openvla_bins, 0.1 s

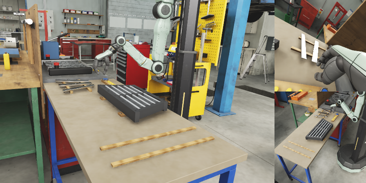R -257 -138 1526, -9 96 25, -97 -4 -22, 24, tips 19 35 149, 31 77 151, 8 78 150, -13 49 79. Base. Camera 398, 5 -96 -28

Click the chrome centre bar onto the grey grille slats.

126 128 127 128 126 128 54 128 127 128 128 129 128 128 128 128 128 128 128 128 128 128
